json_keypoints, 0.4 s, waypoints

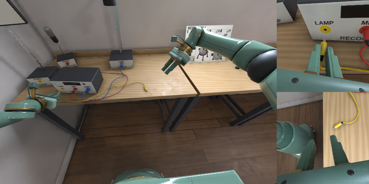R 585 -199 168, -21 64 -74, 98 16 -14, 29. L 556 446 54, 84 10 -53, -9 -94 -33, 11. Base. Head -5 48. Camera 158 -7 479, 67 -6 -74, -9 -100 0
{"right": {"points": [610.0, -276.4, 256.4, 560.5, -203.5, 171.3, 608.8, -195.4, 164.5]}, "left": {"points": [454.7, 433.3, 117.4, 554.5, 431.3, 49.1, 557.4, 460.4, 59.5]}, "base": [0.0, 0.0, 0.000], "head": [-0.091, 0.839]}

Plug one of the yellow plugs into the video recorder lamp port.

{"right": {"points": [609.9, -276.9, 255.9, 560.4, -203.9, 170.9, 608.7, -195.8, 164.1]}, "left": {"points": [461.0, 435.2, 114.7, 560.5, 439.0, 47.0, 562.3, 457.8, 53.7]}}
